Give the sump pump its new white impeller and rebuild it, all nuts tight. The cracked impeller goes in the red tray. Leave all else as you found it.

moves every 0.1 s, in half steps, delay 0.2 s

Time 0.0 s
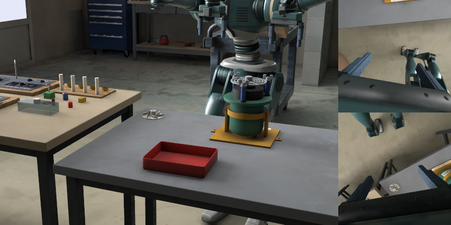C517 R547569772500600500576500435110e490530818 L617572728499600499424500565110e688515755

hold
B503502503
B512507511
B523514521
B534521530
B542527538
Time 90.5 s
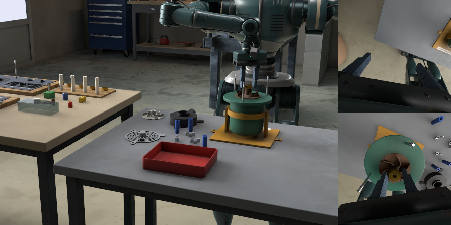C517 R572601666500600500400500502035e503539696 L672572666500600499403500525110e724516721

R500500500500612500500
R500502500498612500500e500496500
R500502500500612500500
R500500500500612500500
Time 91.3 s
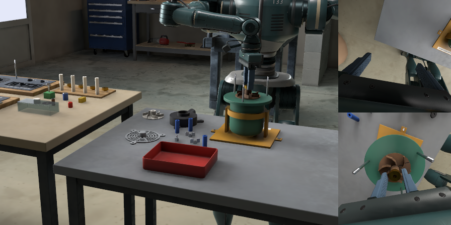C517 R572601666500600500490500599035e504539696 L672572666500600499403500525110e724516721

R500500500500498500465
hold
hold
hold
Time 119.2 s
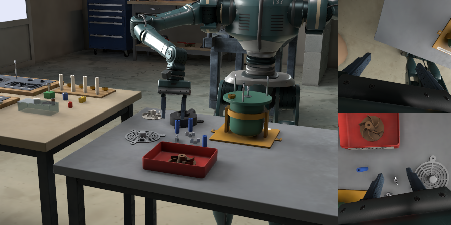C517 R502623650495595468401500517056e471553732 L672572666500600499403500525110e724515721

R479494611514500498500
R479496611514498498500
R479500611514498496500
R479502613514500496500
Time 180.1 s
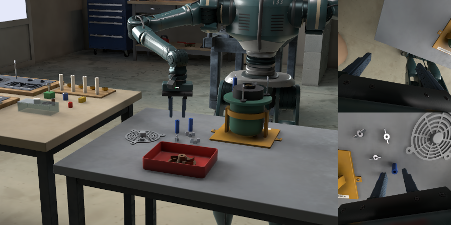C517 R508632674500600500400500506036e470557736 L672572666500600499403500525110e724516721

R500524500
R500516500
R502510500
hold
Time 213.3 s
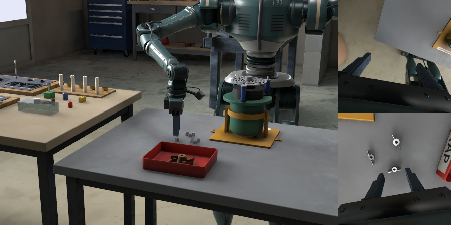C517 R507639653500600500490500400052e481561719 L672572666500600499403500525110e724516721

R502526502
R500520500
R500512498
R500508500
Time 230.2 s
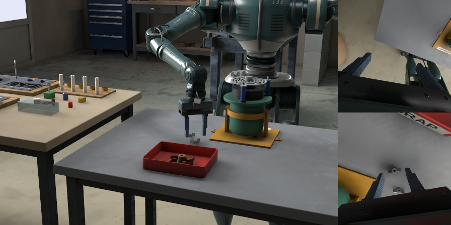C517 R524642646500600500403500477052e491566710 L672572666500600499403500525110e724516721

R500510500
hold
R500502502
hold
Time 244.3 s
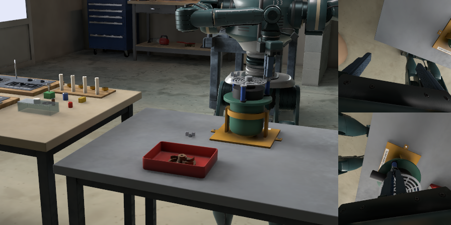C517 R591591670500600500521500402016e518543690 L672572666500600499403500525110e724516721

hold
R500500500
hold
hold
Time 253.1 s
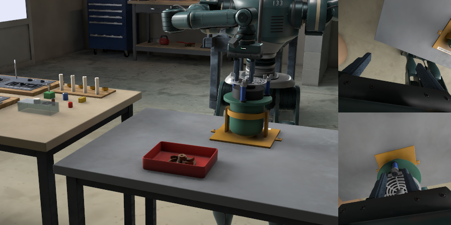C517 R565591649501600500408500539046e506544695 L672572666500600499403500525110e724516721

R503500508
R509500523
R505500528
R492500521
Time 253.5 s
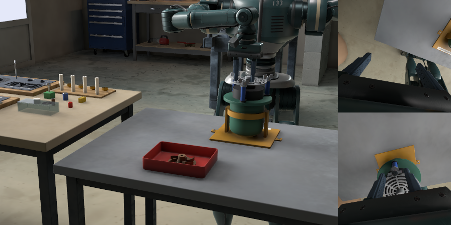C517 R566591651500600500408500539046e505544695 L672572666500600499403500525110e724516721

R482500500500492500500
R478502470500480500500
R477502456500472500500
R473500459500470502500
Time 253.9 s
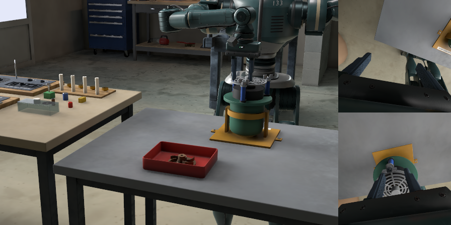C517 R563591651501600500405501533046e503544696 L672572666500600499403500525110e724516721

R471500475500470502500
R471500489500470500500
R470500504500470500500
R474500517500470500500
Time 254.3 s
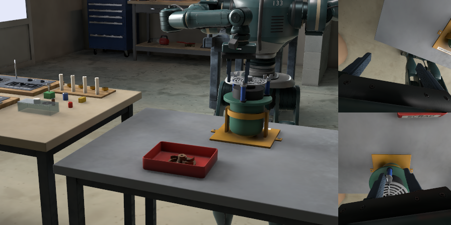C517 R557591645500600500400500507046e503544696 L673572666500600499403500525110e724516721

R487500526500468500500
R500500530500468500500
R510500529500470500500
R519500520500470500500
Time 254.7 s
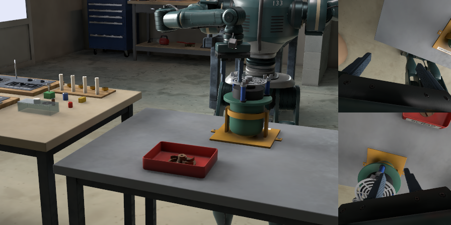C517 R554591650500600500401500484046e498544699 L672572666500600499403500525110e724516721

R527500507500470500500
R534500494502468500500
R536500482502468500500
R530500468500470500500
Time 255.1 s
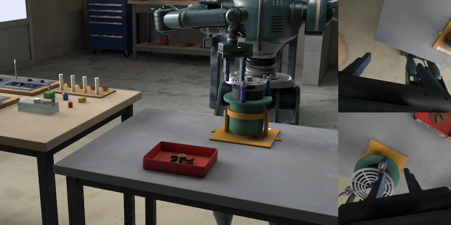C517 R560591651500600500408500461045e500544698 L672572666500600499403500525110e724516721

R521500459500470500500
R511500456500470498500
R499500462500470498500
R488500471498470500500
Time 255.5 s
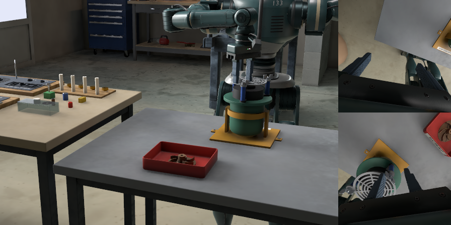C517 R564591643500600501419501441046e508544694 L673572666500600499403500525110e724516721

R478500481498470500500
R471500491498470500500
R470500506500470500500
R476500519500470500500
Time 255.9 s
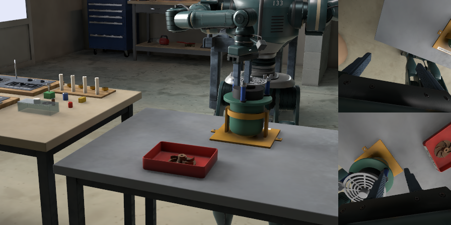C517 R560591640500600500433500426046e508543694 L673572666500600499403500525110e724516721

R483500526500470500500
R497500529500470500500
R513500525500470500500
R526500519500470502500
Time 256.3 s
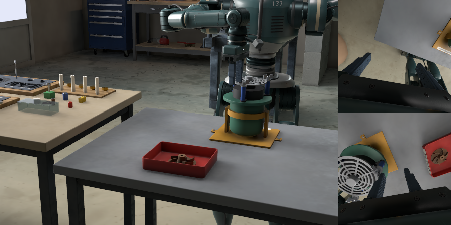C517 R557591645500600499454500411045e503544696 L672572666500600499403500525110e724516721

R538500514502468502500
R545500503502468500500
R545500489502470498500
R542500479500470498500
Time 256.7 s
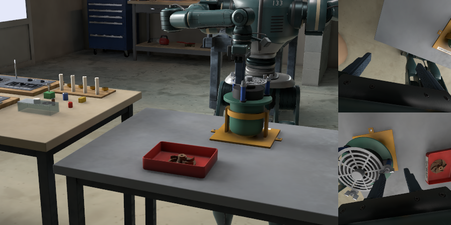C517 R563591647499600500474500404046e506544695 L672572666500600499403500525110e724516721

R529498472500470500500
R513500470500470500500
R498500470500470500500
R485500476500470500500
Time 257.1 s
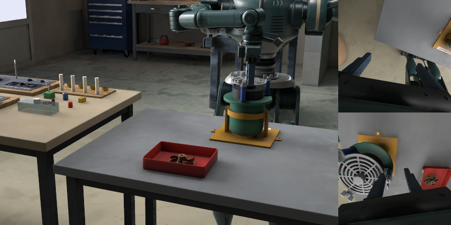C517 R570591641500600500500500400046e514543691 L672572666500600499403500525110e724516721

R474500485500470500500
R469500496498470500500
R470500506498470500500
R478500519500468500500
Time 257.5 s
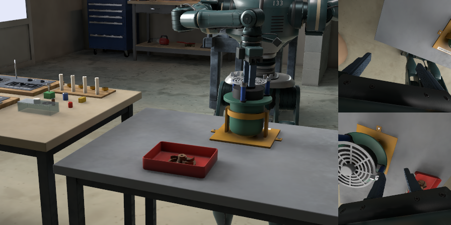C517 R565591638500600500522500403046e513543691 L673572666500600499403500525110e724516721

R491500527502470500500
R504500532502470500500
R514500535500470500500
R528500533500470500500
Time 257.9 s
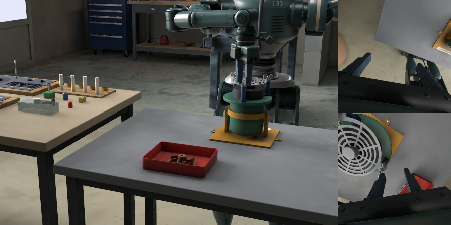C517 R564591643500600500542500409045e508543694 L673572666500600499403500525110e724516721

R539500523502468500500
R546500515502468500500
R529500511500478500500
R501500510500490500500
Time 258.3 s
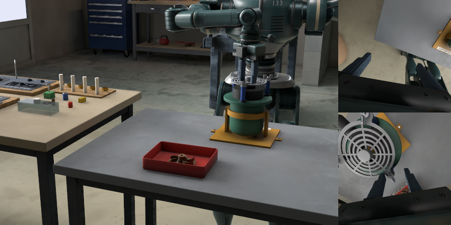C517 R571591648500600500562500422046e510543693 L672572666500600499403500525110e724516721

R477500507
R462500503
R468500498
R484500498
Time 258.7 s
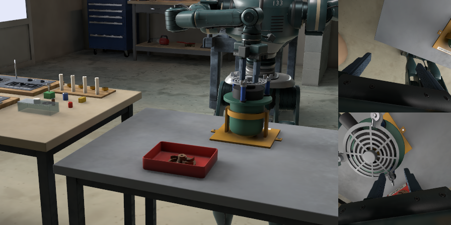C517 R567591650500600500566500425046e507543694 L672572666500600499403500525110e724516721

hold
hold
hold
R500500500500500500460
R500500500500500500460
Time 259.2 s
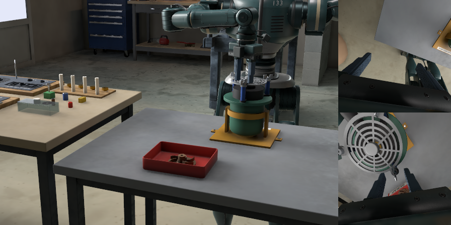C517 R565591649500600500566500425046e506543695 L672572666500600499403500525110e724516721

R500500500500500500460
R500500500500500500464
hold
hold
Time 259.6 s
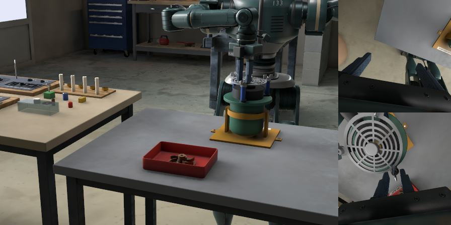C517 R565591649500600500566500425018e506543695 L672572666500600499403500525110e724516721

hold
hold
R500500500500526500500
R500500500500570500500
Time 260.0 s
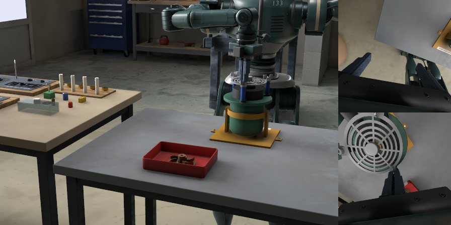C517 R565591649500600500564500423003e506543695 L672572666500600499403500525110e724516721

R500500500500600500500
R502500498500608500500
R502500498500586500500
R502500498498544500500
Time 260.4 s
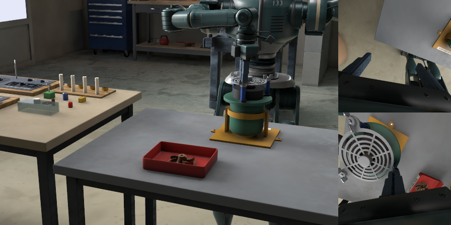C517 R565591649500600501500501400003e506544695 L672572666500600499403500525110e724516721

hold
hold
R502500498500504500540
R502500498500502500540
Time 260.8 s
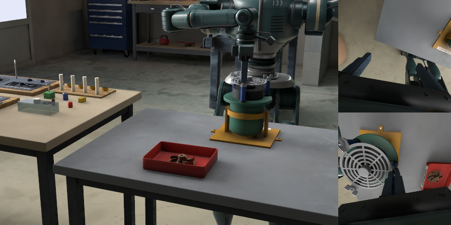C517 R565591649500600500489500401003e506544695 L672572666500600499403500525110e724516721

R500500500500502500539
hold
hold
hold
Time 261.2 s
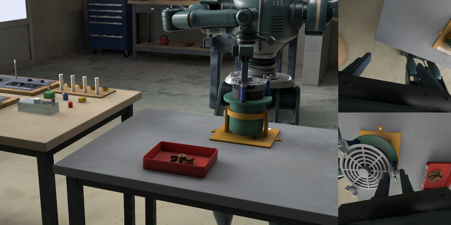C517 R565591649500600500488500401034e506544695 L672572666500600499403500525110e724516721

hold
hold
R500498500
R500482500
R500462500
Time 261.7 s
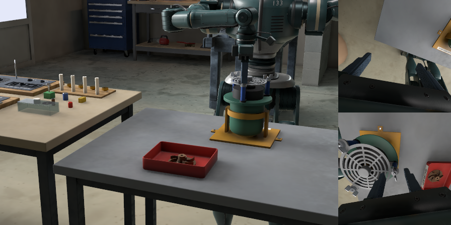C517 R565591649500600500488500401046e506544695 L672572666500600499403500525110e724516721

R500440504
R497424512
R494418531e486442514
R488424554500500502500e473436525
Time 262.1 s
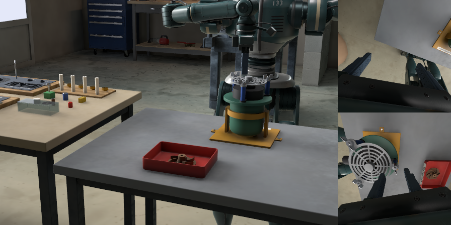C517 R565579650501600500488500401046e506538695 L672572666500600499403500525110e724516721

R486436568e466438534
R486450570e466448536
R491464556e473466529
R494478537
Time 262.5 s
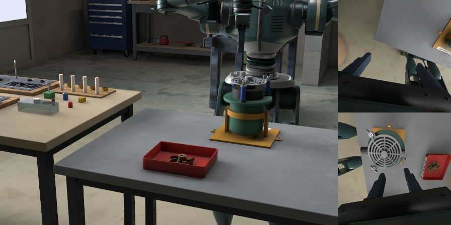C517 R562564664500600499488499401046e499524702 L672572666500600499403500525110e724516721

R496490519
hold
hold
hold
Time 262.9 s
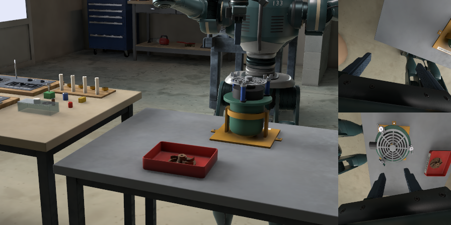C517 R561561669500600500488500401046e496522704 L672572666500600499403500525110e724517721

hold
hold
hold
hold
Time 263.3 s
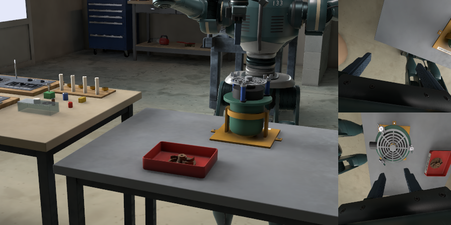C517 R561561669500600500488500401046e497522704 L672572666500600499403500525110e724516721

hold
hold
hold
hold
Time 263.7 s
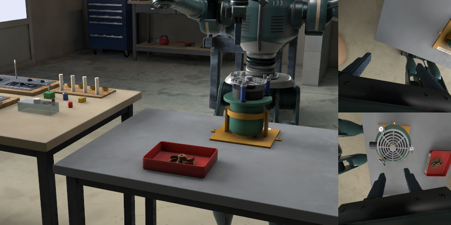C517 R561561669500600500488500401046e497522704 L672572666500600499403500525110e724516721

done
